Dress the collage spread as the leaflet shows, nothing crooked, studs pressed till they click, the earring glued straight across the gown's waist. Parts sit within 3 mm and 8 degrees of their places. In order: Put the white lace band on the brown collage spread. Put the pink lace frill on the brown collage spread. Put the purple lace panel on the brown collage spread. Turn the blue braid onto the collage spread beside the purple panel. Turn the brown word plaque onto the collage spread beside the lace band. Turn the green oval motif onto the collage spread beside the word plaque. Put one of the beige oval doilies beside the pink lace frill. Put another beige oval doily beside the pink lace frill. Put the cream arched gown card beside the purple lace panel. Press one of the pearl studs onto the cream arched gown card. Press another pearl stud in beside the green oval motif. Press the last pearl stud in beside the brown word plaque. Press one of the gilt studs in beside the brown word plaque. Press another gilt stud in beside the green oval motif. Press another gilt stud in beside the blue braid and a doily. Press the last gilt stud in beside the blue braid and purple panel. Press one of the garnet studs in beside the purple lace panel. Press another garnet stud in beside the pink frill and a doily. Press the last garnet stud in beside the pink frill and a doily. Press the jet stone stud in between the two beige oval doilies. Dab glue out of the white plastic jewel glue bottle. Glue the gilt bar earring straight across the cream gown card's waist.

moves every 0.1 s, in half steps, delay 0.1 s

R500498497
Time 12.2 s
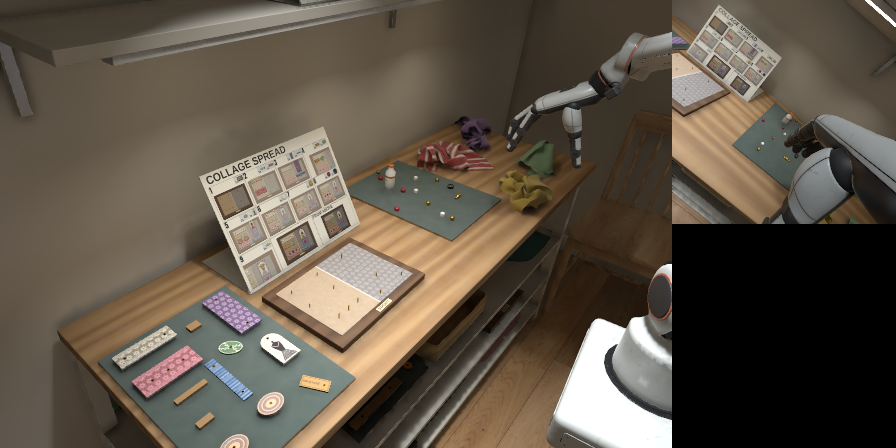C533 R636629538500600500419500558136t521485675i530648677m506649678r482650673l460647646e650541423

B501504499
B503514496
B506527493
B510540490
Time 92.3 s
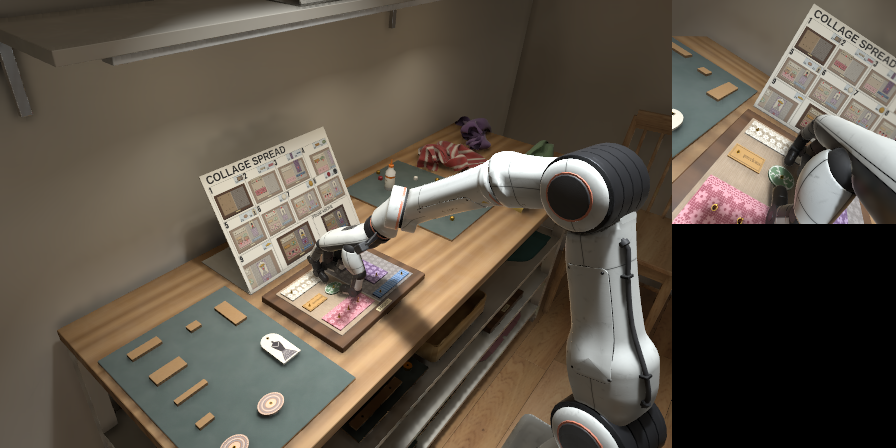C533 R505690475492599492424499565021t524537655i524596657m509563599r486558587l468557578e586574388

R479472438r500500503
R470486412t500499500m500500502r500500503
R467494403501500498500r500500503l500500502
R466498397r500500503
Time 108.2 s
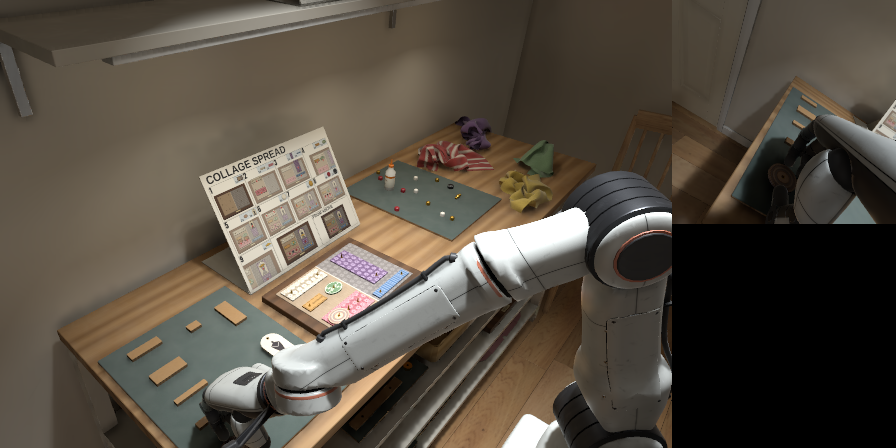C533 R464693372495600494426500567019t524538654i524594656m509562599r486557588l470557580e580570359

Rm500500496r500501496l500501497
Rt501505499m500500496r500501496l500501497
R503488502t501506498i501494498m500500496r500501496l500501497
R506466506m500501496l500501497
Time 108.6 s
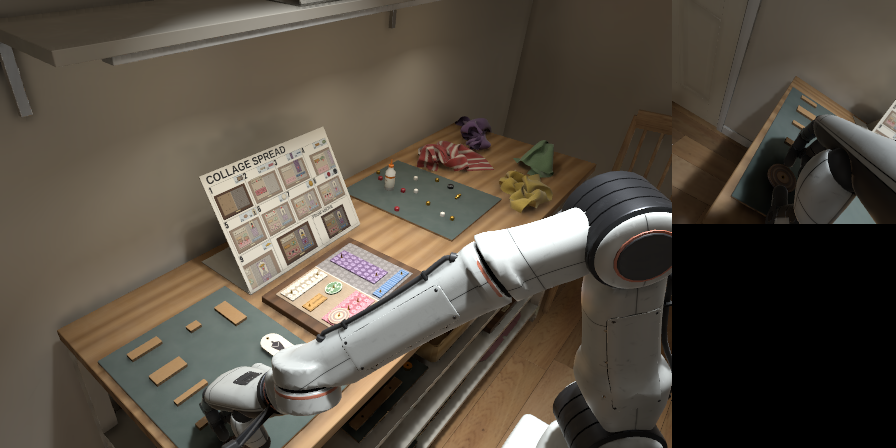C533 R464693372495600494426500568019t524538655i524593656m509562593r486558583l470558575e580570359

R515452524t500507498r499502498
R531456550500498500500m500502498
R546472572r499502499
R554486585
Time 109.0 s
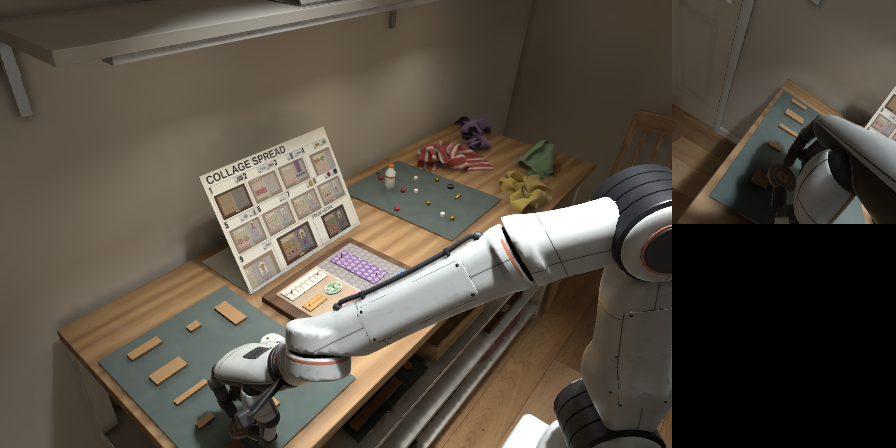C533 R469684380494600494426500567019t524538655i524593656m509564589r486560580l469559573e588569360

R557496591
R557498591502500501500
R558500592
R557498591
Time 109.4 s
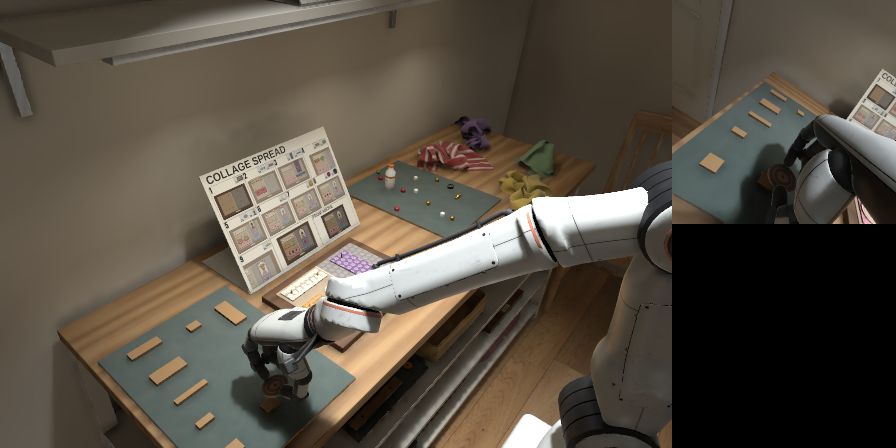C533 R479684397494600494425499567020t524538655i524593656m509564589r486560580l469559573e597567361

R558498592503498499500
R558498592
R558498592
R555498590
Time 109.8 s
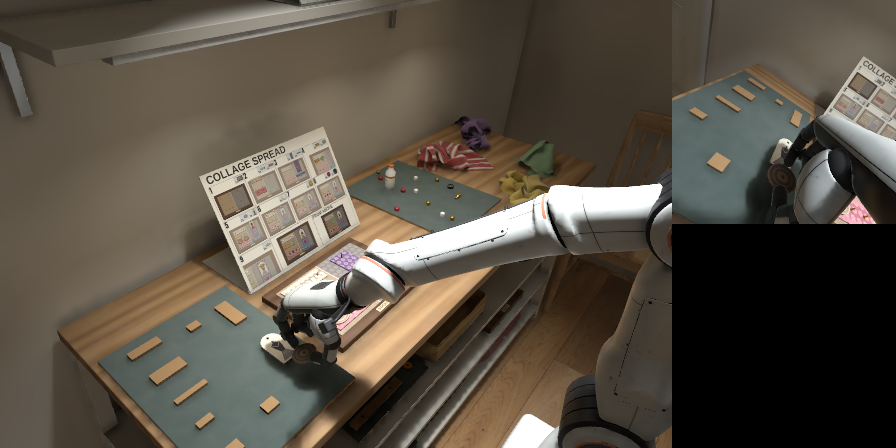C533 R492684420493600494425499566020t524538655i524593656m509564589r486560580l469559573e601567361

R556498588
R556498588
R556500588503498499500
R557500591
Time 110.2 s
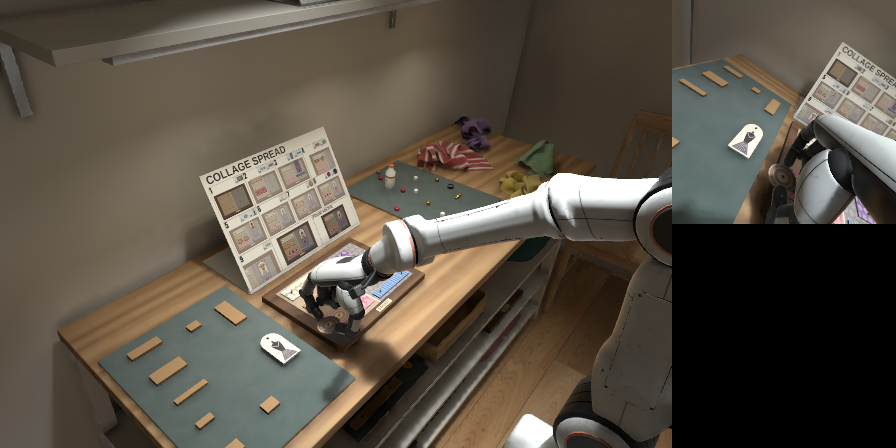C533 R504683439493600494424499566020t524538655i524593656m509564589r486560580l469559573e600567363

R556502588
R552500583
R547504573
R533512551503500499500
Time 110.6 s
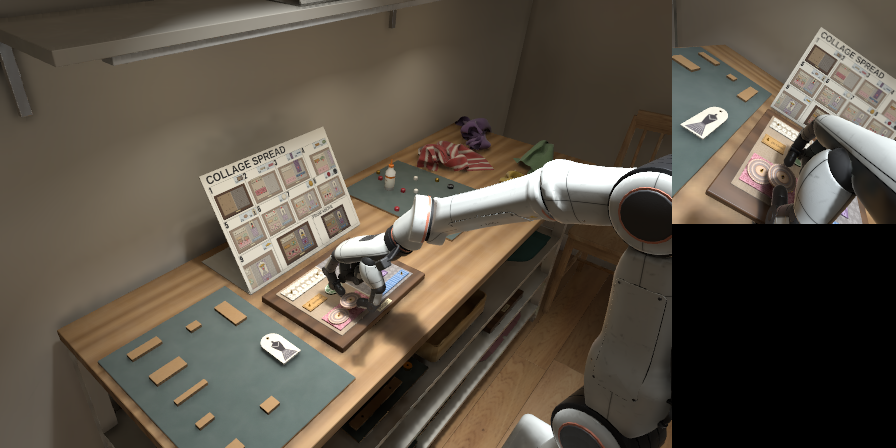C533 R514684456493600495424498565020t524538655i524593656m509564589r486560580l469559573e597568369

R520516531
R508510510
hold
hold
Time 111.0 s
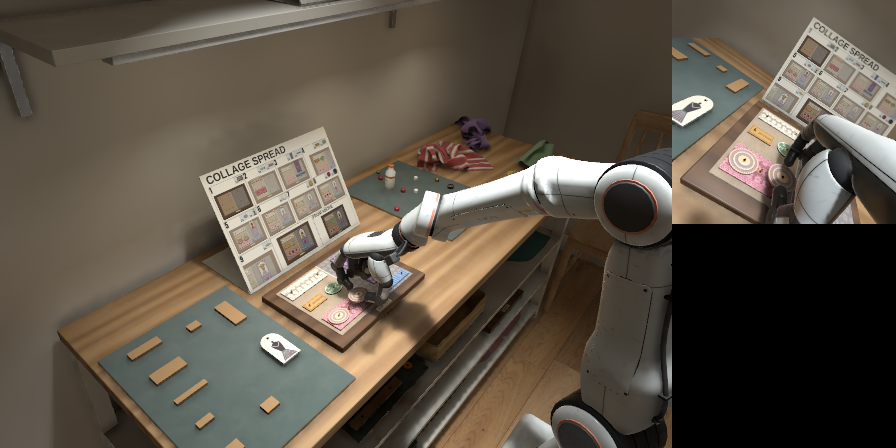C533 R519686464493600495424498565020t524538655i524593656m509564589r486560580l469559573e596569374

hold
hold
R501500498
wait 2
R501502498500498500500
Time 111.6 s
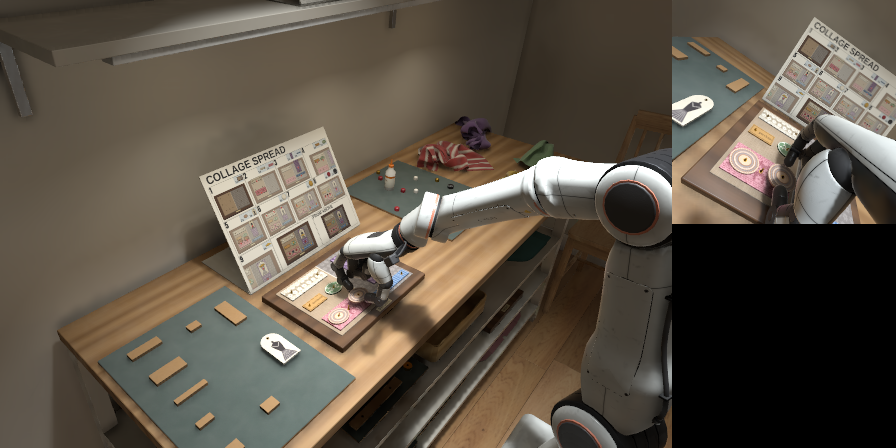C533 R519686463493600496424498565020t524538655i524593656m509564589r486560580l469559573e596569373

R501504498
R500506500
R500506500
R501506498
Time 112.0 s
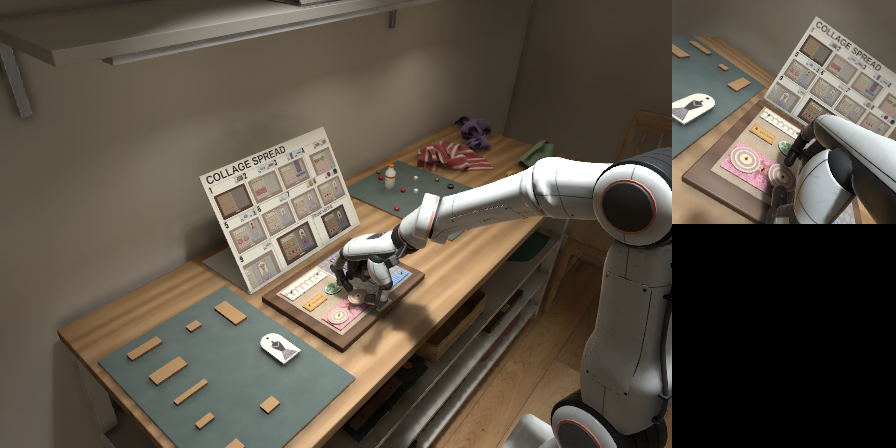C533 R519688463494600496423498564020t524538655i524593656m509564589r486560580l469559573e596569374

R501504498
hold
hold
hold
R501502498
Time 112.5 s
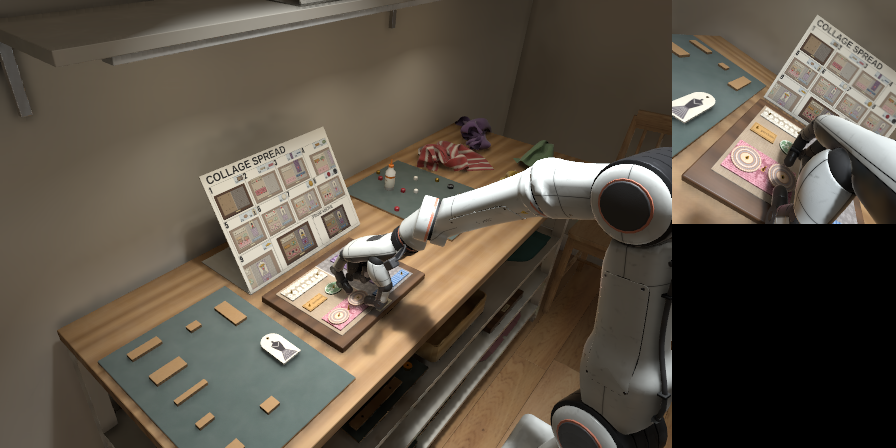C533 R519688463494600496423498564020t524538655i524593656m509564589r486560580l469559573e595569375

R501504498
R501506498
R503506499
hold
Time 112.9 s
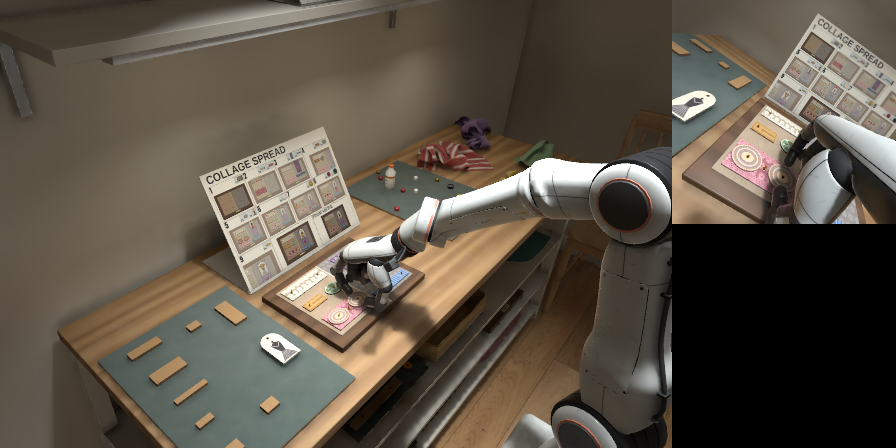C533 R519690463494600496423498564020t524538655i524594656m509564589r486560580l469559573e595569375

R500500500
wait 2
Rt501505498i501495498r500501499
Rt500502499i500498499
Rt500499500i500501500r500499500
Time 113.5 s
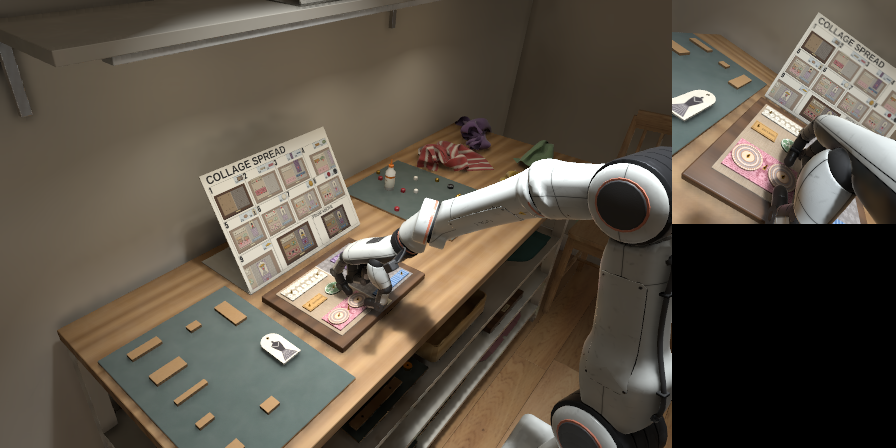C533 R519690463494600496423498564020t524538655i524594657m509564589r486560580l469559573e595569375

Rt500498500i500502500r500499500
Rt500497500i500503500
Rt499497500i499504500m500499505r500499502l501498503
Rm500499508r500499505l501496504
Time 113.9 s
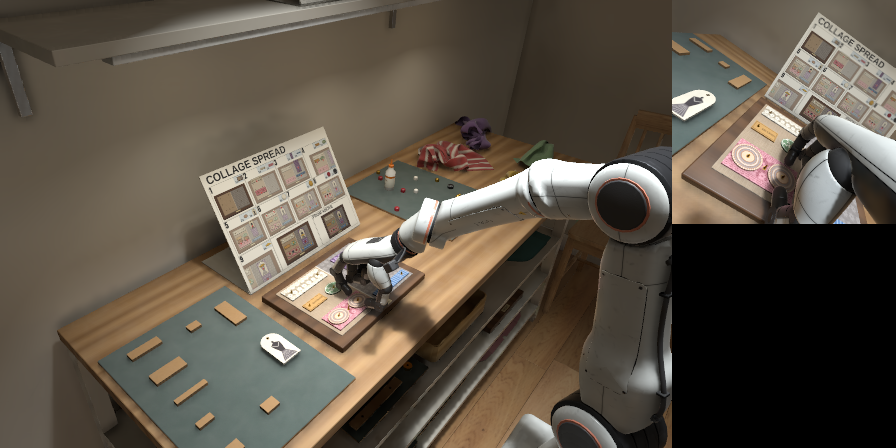C533 R519690463494600496423498564023t524536655i524596657m509564589r486560580l469559573e595569375

Rm500499508r500499505l501497508
Ri500501500m500500509r500499509l500500505
Rm500499508r500499507l501500504
Rr500499506l501500502
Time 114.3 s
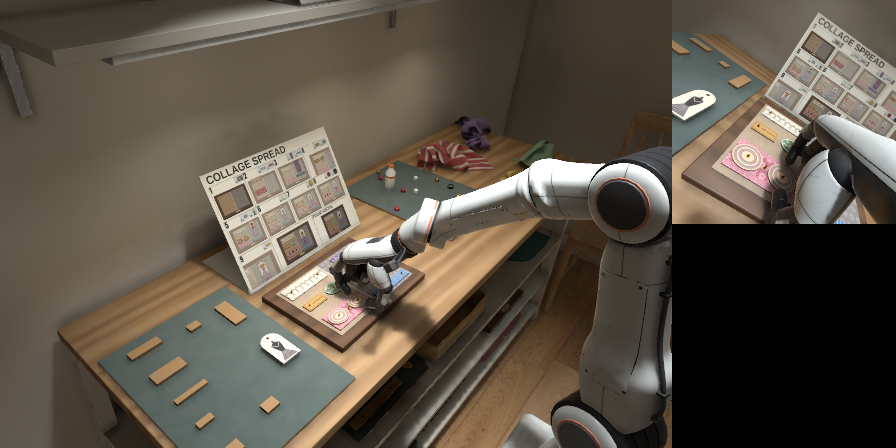C533 R519690463494600496423498564025t523534655i524598657m509563600r486558588l469556580e595569375

Rm500499503l500500502
Rr500500503l500500503
Rm500500501
hold
